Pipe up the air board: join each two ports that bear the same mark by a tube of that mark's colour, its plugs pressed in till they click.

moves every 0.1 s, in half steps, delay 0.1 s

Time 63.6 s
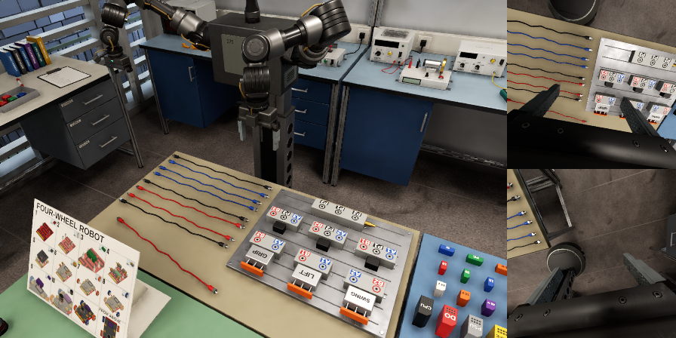C538 R347661613500600500414500551110e357574672 L497656480500600500586500448110e551574510

hold
B500500503
B500500510
B500500520
L504500499 B500500531
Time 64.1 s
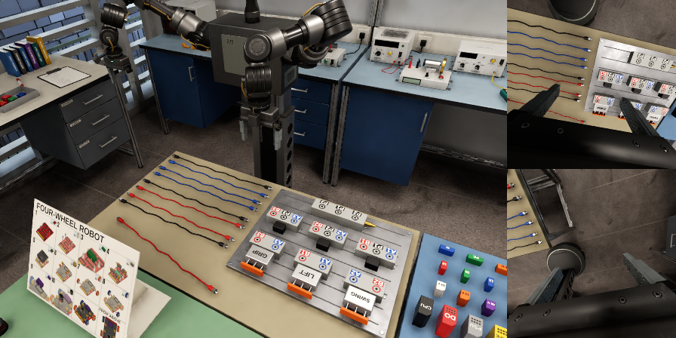C538 R347661610500600500413500550110e356574670 L500656481500600500587500450110e552574511

R503498495 B500500541
B500500550
B500500557
L502500500 B500500565
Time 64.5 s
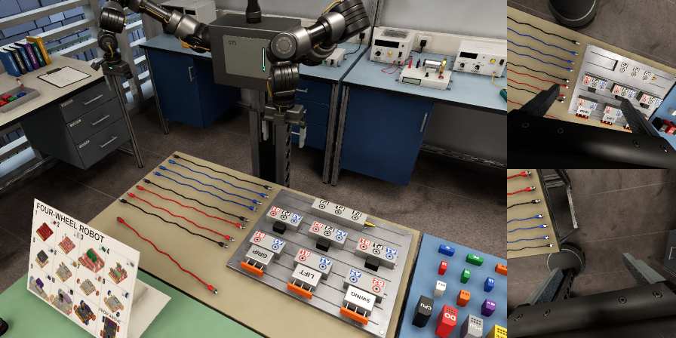C538 R352661591500600500408500539110e354573654 L520656482500600500592500461110e567574517

L502500502 B500500571
R502500500 B500500576
B500500579
L502500500 B500500582
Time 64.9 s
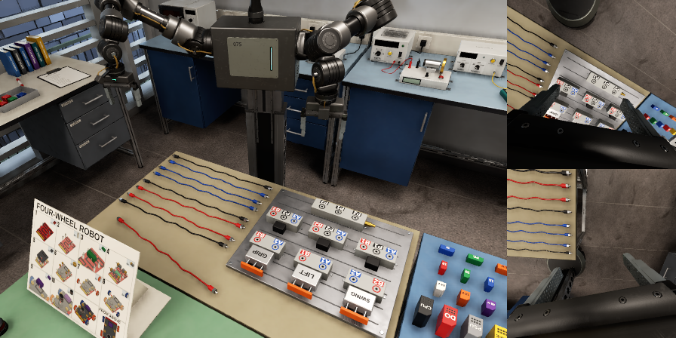C538 R366661560500600500402500518110e354573624 L553656490500600500598500482110e590574533

R502498500 B500500582
B500500583
L500498502 B500500582
B500500579
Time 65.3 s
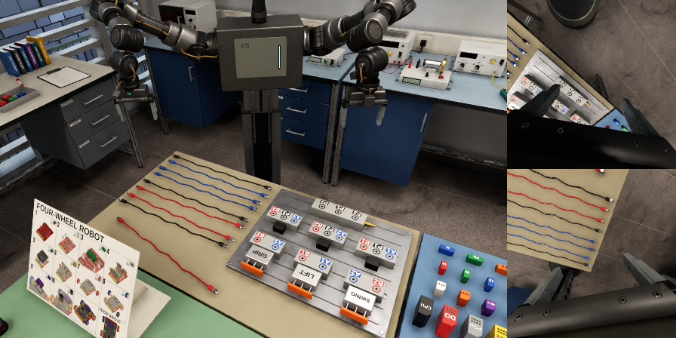C538 R389661530500600500400500494110e362573589 L588656507500600500600500506110e613574558

B500500574
B500500568
B500500563
B500500554
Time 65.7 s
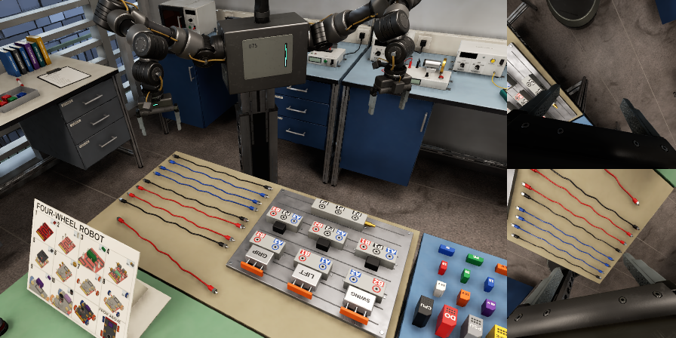C538 R415660509500600500404500473110e376573559 L614656529500600500596500527110e628574585

R496500503 B500500546
L496500499 B500500537
B500500528
B500500517
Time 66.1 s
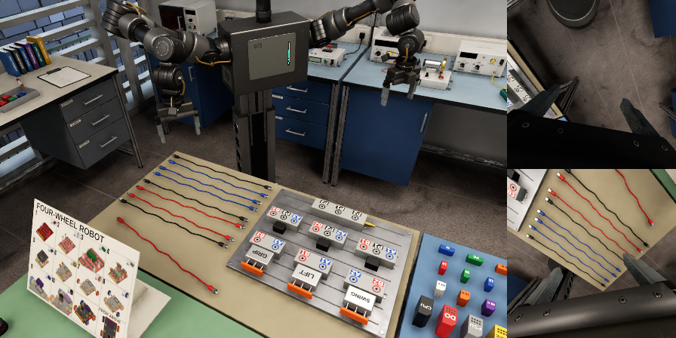C538 R432660499500600500408500461110e389573543 L627656544500600500592500539110e634574604

R496502501 L497498496
B506500501
B516500499
B528500499
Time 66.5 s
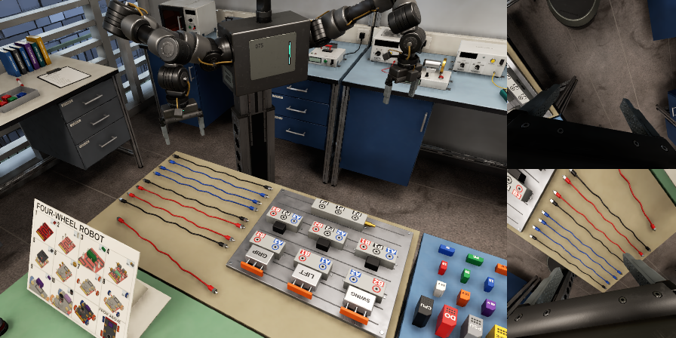C538 R435660497500600500409500459110e392574539 L629656546500600500591500541110e635574607

B539500499
B549500499
B557500499
B562500499
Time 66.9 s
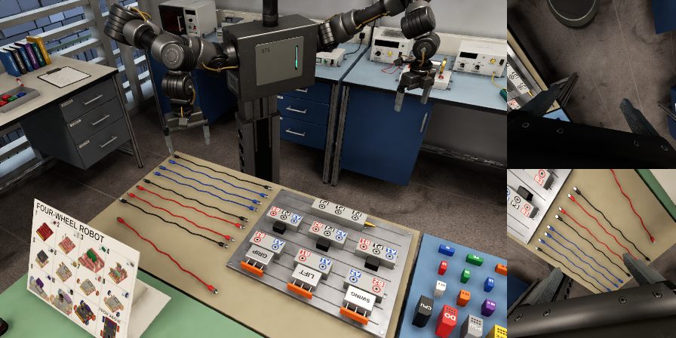C538 R442661481500600500409500459110e398574525 L636656529500600500591500541110e641574592

B565500499
B568500499
B567500499
R502500498 B564500500
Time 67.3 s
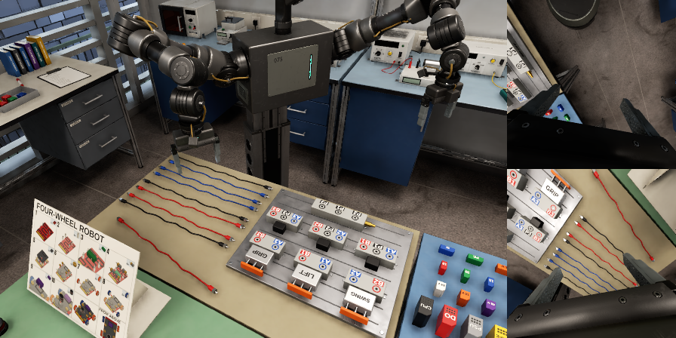C538 R453661456500600500409500459110e409574500 L647656503500600500591500541110e653574567

B559500500
B553500500
B543500499
B534500499
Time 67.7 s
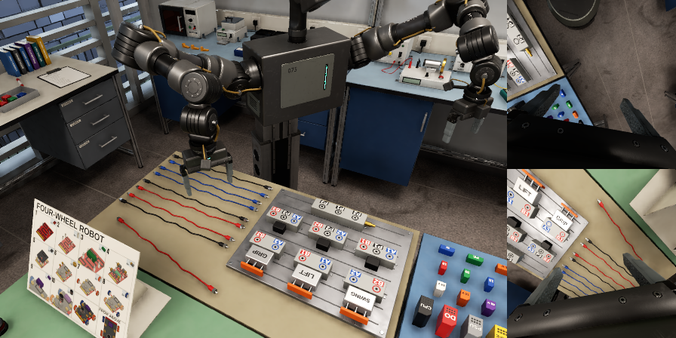C538 R463661433500600500409500459110e419573477 L658657480500600500591500541110e663574544

B522500500
B511500500
B502500495
L497496509 B500500484
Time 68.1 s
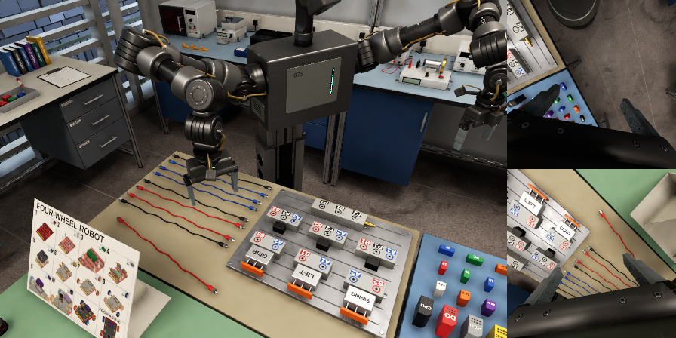C538 R466661425500600500409500459110e423573468 L661657472500600500591500540110e667574534

B501500471
R496500499 L495500497 B503500458
R495504495 B504500446
B504500437
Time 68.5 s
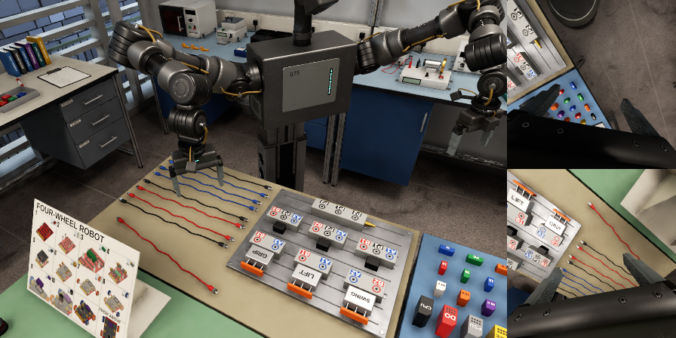C538 R453660433500600500405500468110e416573476 L651656461500600500595500532110e664574524

L496498499 B504500431
R497498507 B505500425
B505500423
L500500500 B505500422
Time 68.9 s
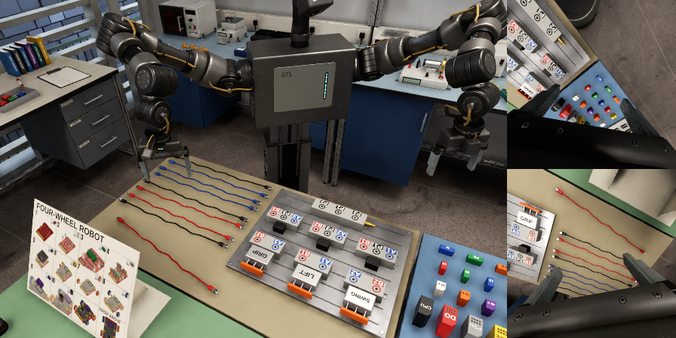C538 R427661451500600500401500489110e401574500 L627656437500600500599500511110e653574496

B505500424
B505500430
B504500436
R502498502 B503500444
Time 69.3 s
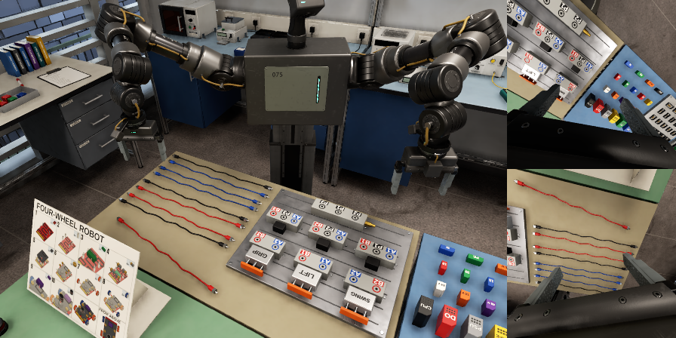C538 R405661474500600500401500510110e390574528 L597656417500600500599500490110e636574469

B503500456
R504498499 L504500501 B502500469
B501500481
R503498495 L506502499
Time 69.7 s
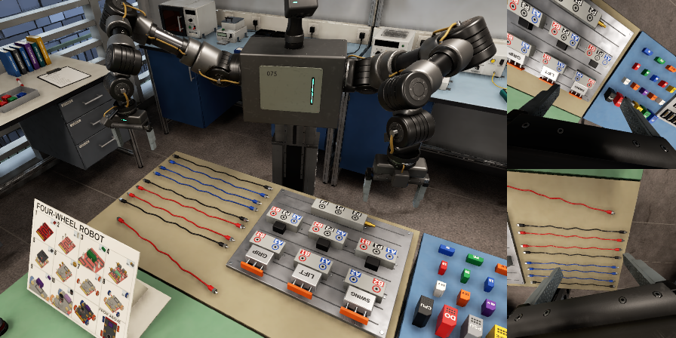C538 R395661489500600500402500522110e386574547 L579656410500600500597500478110e622574455

R504498497 L506500501
hold
hold
hold
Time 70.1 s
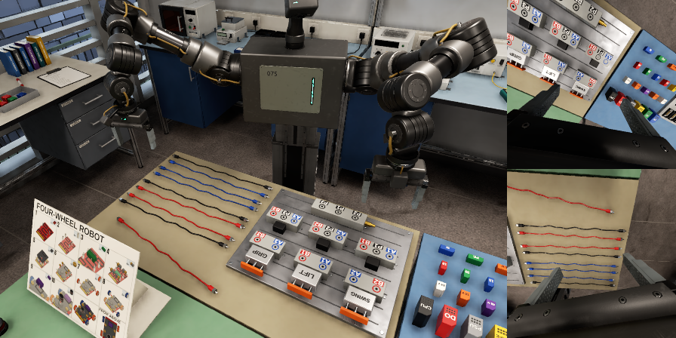C538 R395660489500600500403500523110e386573548 L579656409500600500597500477110e621574454

hold
hold
R498500500
R494500501497502496500
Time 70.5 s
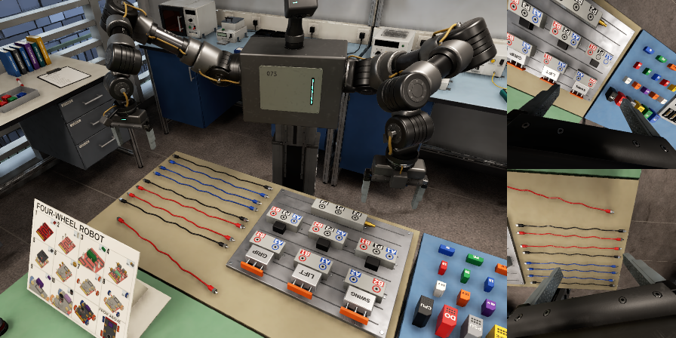C538 R395661489500600500403500523110e386573548 L579656409500600500597500477110e621574454

R488502504493504495500
R481504505491506491500e485520535
R475506506488506490500e482526541
R473510506486508486500e479534548
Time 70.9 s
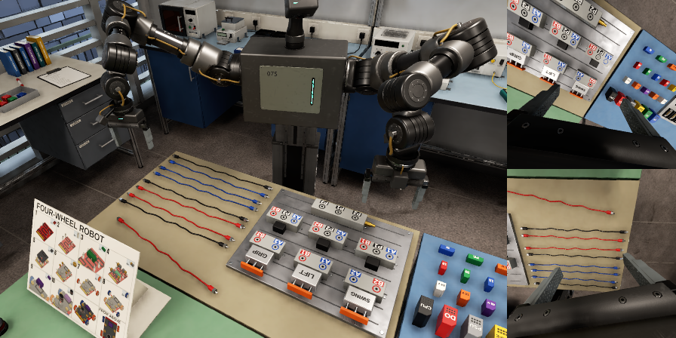C538 R392661490504600495403505525110e384576552 L579656409500600500597500477110e621574454

R472514504483508482500e474548554
R472522502481510481500e472558557
R472528500479508479500e470572559
R475536496476508475500e470586557
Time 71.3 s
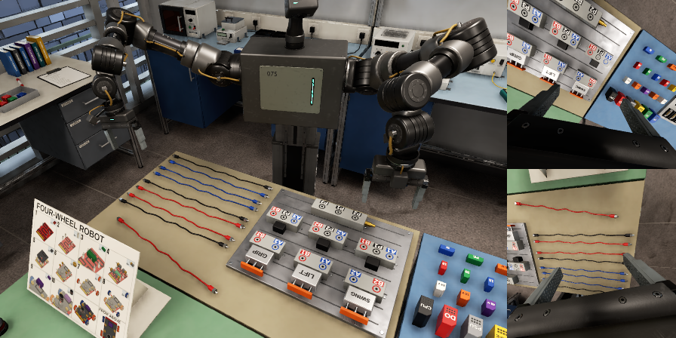C538 R387664490515597483406520529110e380584562 L579656409500600500597500477110e621574454

R482544489474506474500e471600551
R491554477472504472500e474612542
R503560465469500470500e478624528
R517566451469496470500e483634507
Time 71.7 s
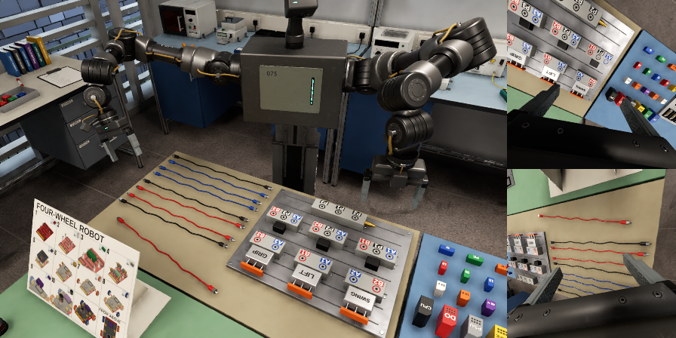C538 R384673488532588466413541527110e374603572 L579656410500600500597500477110e621574454

R534566432467492471500e488636488 Le500500500
R552568417467490471500e495634468
R574560398466484473500e504632445
R594552385466480475500e512628421
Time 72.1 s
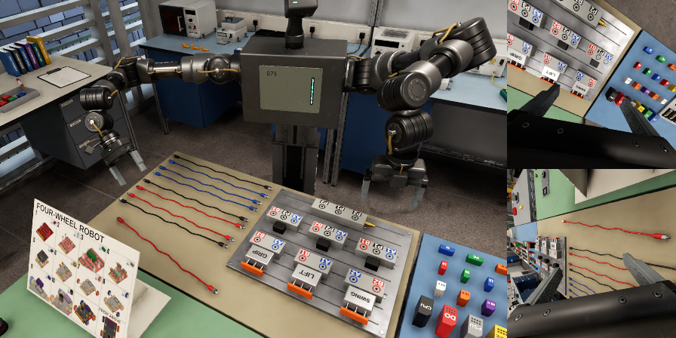C538 R391686474551571451423563510110e372629571 L579656410500600500597500477110e621574454

R614538372466476479500e521616396
R633526365467472483500e530596378
R647512363468468489500e538572363
R654502370469466495500e545552356
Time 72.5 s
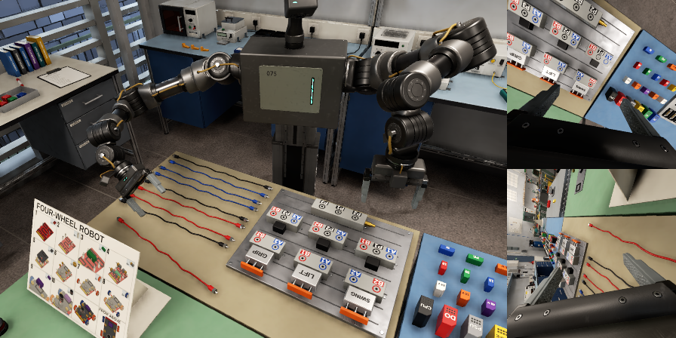C538 R414694449568551447433572482110e375652552 L579656409500600500597500477110e621574454

R654494382474466502500e549526353
R646494397477466509500e552500359
R629494414483468519500e551476367
R609498429486470526500e551458379
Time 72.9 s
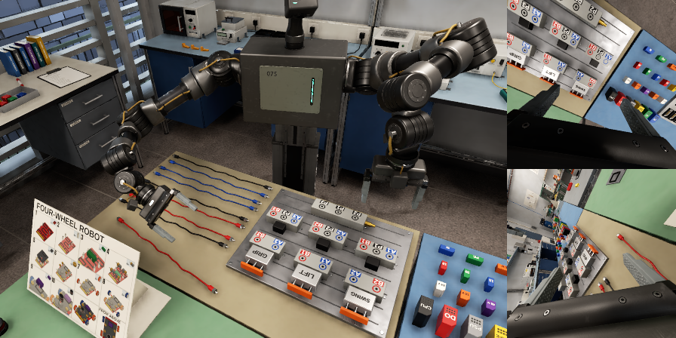C538 R443693427579544457439565455110e384658523 L579656409500600500597500477110e621574454

R590498440489472534500e552446389
R569500447490474538500e552436401
R549498452490476540500e550428414
R532494457490480540500e547426422
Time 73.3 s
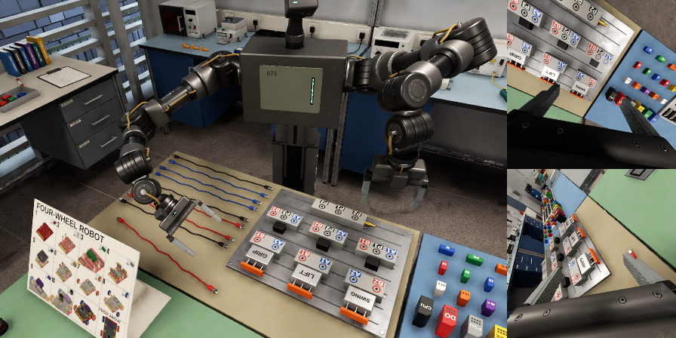C538 R460693415574559468437547439110e394649501 L579656409500600500597500477110e621574454

R518488459490482540500e547424436
R509486462490484540500e547426447
R499482464490486538500e544428453
R493480467489488536500e539432462
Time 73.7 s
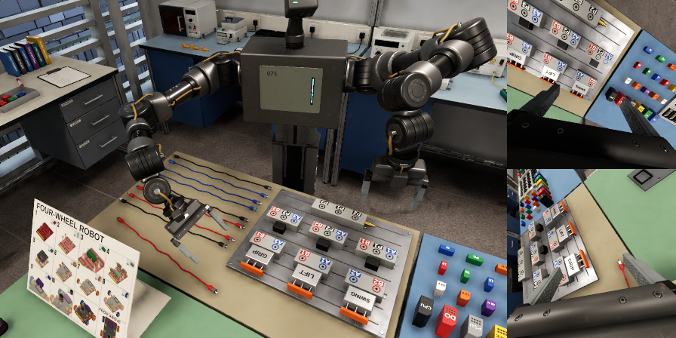C538 R463691407560575472435525428110e404634487 L579656409500600500597500477110e621574454

R487476470491490532500e534438469
R486478474492492527500e531444477
R487478478491496524500
R487482484495496519500
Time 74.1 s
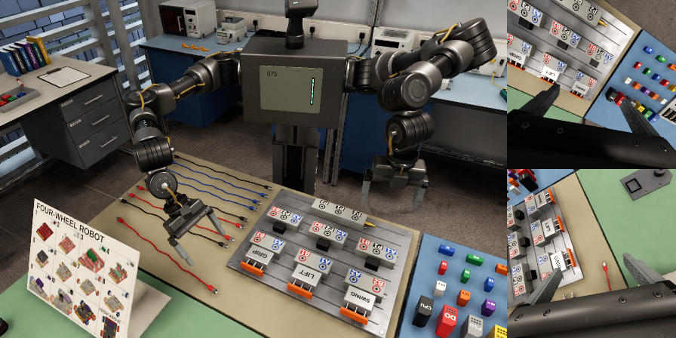C538 R461687401546584470437507423110e411622481 L579656409500600500597500477110e621574454

R490486489496498513500
R495492493497498509500
hold
R500498500
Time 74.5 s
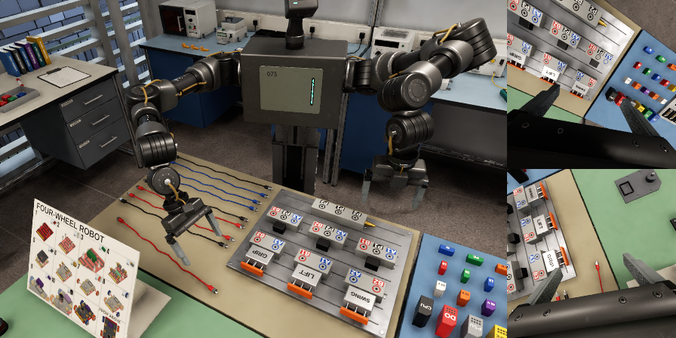C538 R459684398539587469438500422110e414617480 L579656409500600500597500477110e621574454

hold
hold
R500500500500500500492
L500500500500502500500
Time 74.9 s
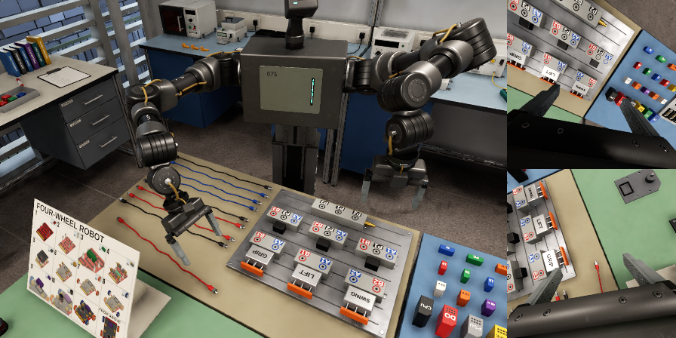C538 R459684399539587469438500422110e414617480 L579656409500600500597500477110e621574454

R500502500500500500487 L500500500500504500500
R500504500 L500498500498512502500
R500506500500500500492 L498494500499522504500
R500508500 L490488501497536507500
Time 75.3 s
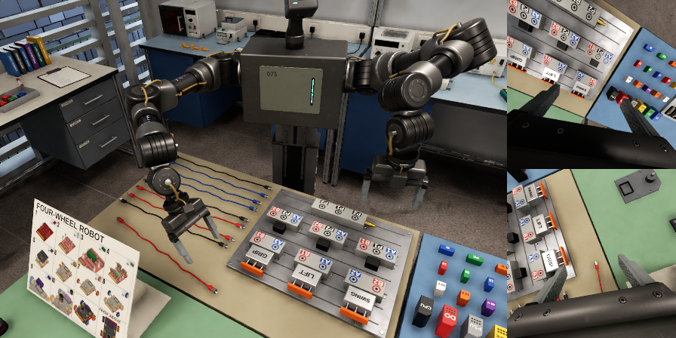C538 R459685398539587469438500422086e414617479 L579656409499600500596501472110e621574454

R502512502500500500491 L480486501495550509500
R500518502 L466488501494566511500
R500522500500500500492 L451494499492578511500
R498524500 L437498499486588512500
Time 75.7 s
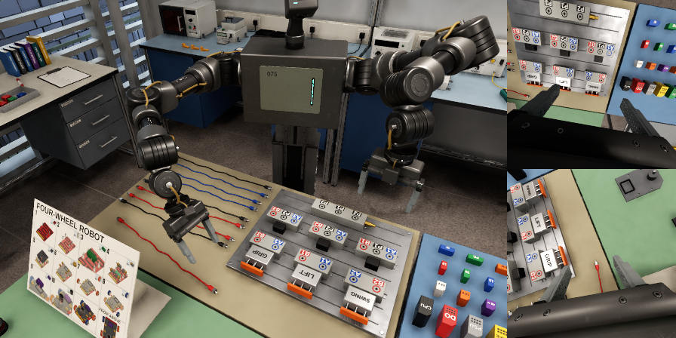C538 R459687399539587469438500422069e414619479 L575654409493600498580505440110e623573455

R500526500500500500492 L427502499482594513500
R500528500 L423502499480598513500
R500528500500500500491 L421502500478600513500
R500528500 L421502500473600512500
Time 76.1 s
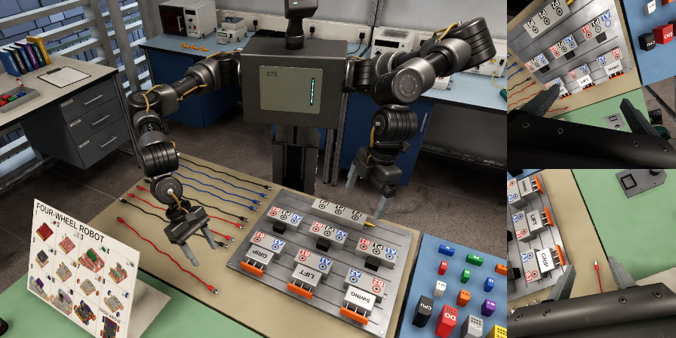C538 R459693398539587469438500422053e414622479 L560654409482598494528500404110e621574454

R498528502500500500492 L421504500469598511500
R500528500 L421504500467598511500
R498526500500502500491 L421502500465598509500e478500491
R500528500 L423502499461596510500e477498493
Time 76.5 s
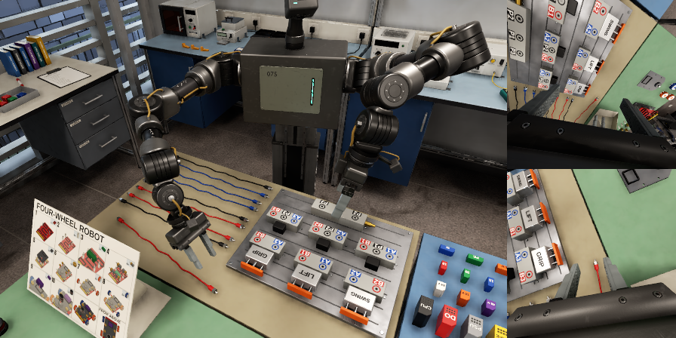C538 R459698398539587469438500422036e414625479 L545655409469595491463480409110e617575452

R500528502500500500492 L425502499457594509495e475498494
R500528502 L425504499455592507500e478510487
R500526500 L425502497452590505491e479520481
R500528500 L424502495450590505500e477520481
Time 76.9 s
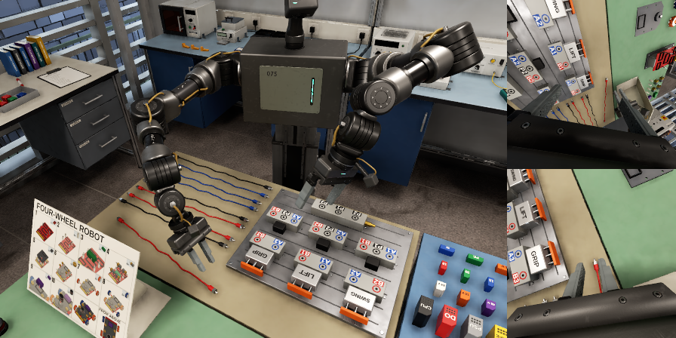C538 R459704399539587469438500422026e415629479 L530656409458590488420457457098e612575451

R500528500 L426502493448590506493e472512486
R500528500 L426502493444588504500
R500526500500500500497 L424500495442584503492
R500526500 L424498495438582503500e468518487
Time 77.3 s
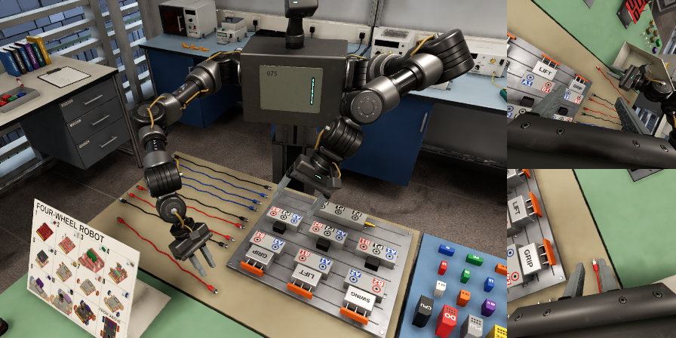C538 R459709399539587469438500422026e416632478 L516656408447584485416451525083e606577448

R500526500 L424498493437580501492e467522485
R500526502 L430500494439574501500e466518487
R502522500 L434500494443566500492
R500520500 L443502498450554501500
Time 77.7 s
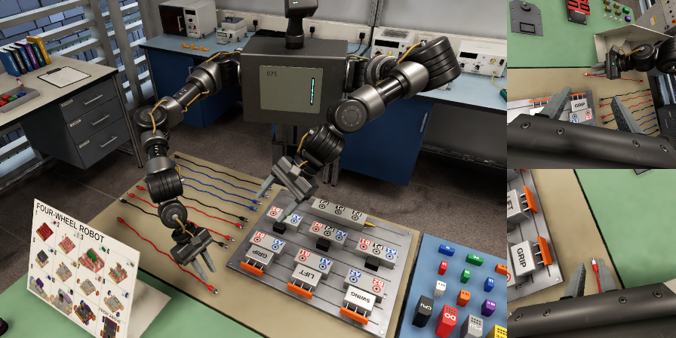C538 R459714399539587469438500422023e417635478 L501656407438576483445473579067e599581445

R500516500 L452504501458544500500
R500512502 L468506503468532501500e483514492
R500506502 L480508503478522499500e491512493
R500504500 L488506504488512500500
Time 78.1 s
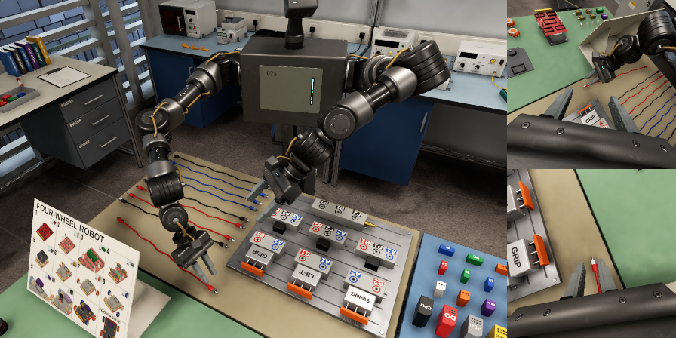C538 R459717399539587469438500422023e417637478 L493657407433571481469496595066e593582444

L494504503494506501497
L498502500498502500497
L502500500500500500497
hold
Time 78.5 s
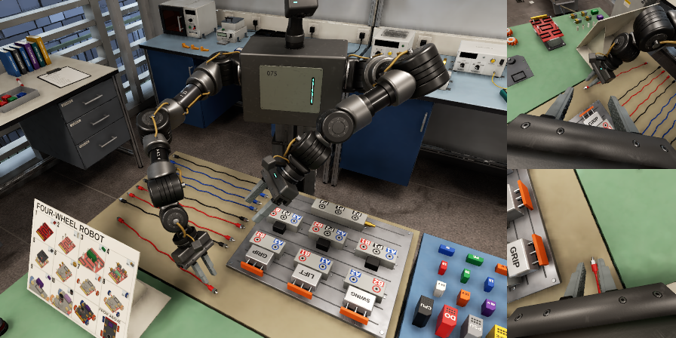C538 R459718398539587469438500422023e418638478 L491658407432571481473500596063e593584443

hold
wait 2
R500510500497500494500
R500522500493500491500
R500540500487500484500
